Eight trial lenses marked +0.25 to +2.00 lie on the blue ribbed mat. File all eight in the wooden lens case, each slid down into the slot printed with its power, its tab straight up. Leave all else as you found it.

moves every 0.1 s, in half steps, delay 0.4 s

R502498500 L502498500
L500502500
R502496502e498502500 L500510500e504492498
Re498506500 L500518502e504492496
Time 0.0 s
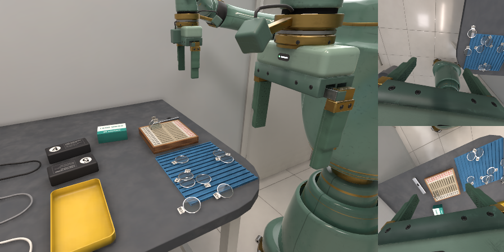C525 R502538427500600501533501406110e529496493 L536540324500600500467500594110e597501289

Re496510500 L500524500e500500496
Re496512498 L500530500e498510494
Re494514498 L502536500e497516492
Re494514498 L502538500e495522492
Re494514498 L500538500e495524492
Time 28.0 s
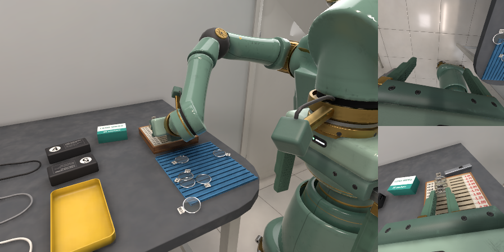C525 R480578420458542581589501546022e522518435 L542558308500600500467500594110e608512279

R530496377475418468500e474572546
R526502378481416463500e480588530
R525506380487416463500
R525514380493416462500
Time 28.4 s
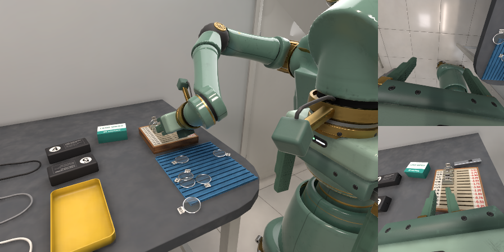C525 R484574405442555560571499570022e521515439 L542558307500600500467500594110e608512279

R524520376497418462500
R524524376503424464500
R523528380505430467500
R520530400506448477500
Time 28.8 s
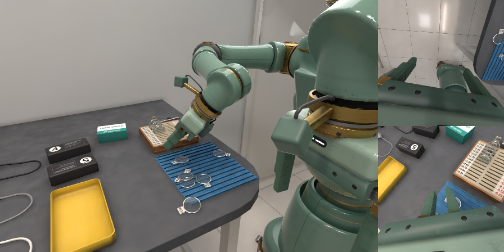C525 R490574379438577513519499598022e517530444 L542558308500600500467500594110e608512279

R516530424503468488500
R510524451500486496500
R506520473
R503512490
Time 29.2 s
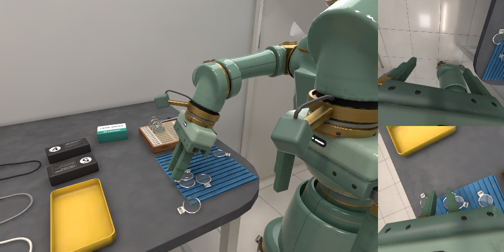C525 R495579353462592487465499594022e522541432 L542558308500600500467500594110e608512279

R502506498
hold
R502500500
hold
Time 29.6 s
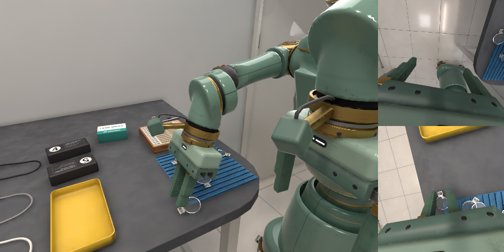C525 R498584342470594484452500588022e528542421 L542558307500600500467500594110e608512279

hold
R502510500
R502520500500502500500
R502520500
R500514500
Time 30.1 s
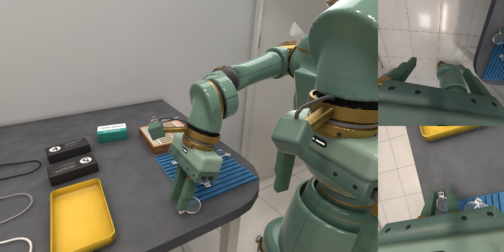C525 R498585341470594484452500588022e528543421 L542558307500600500467500594110e608512279

R500508500
R502504500
hold
hold
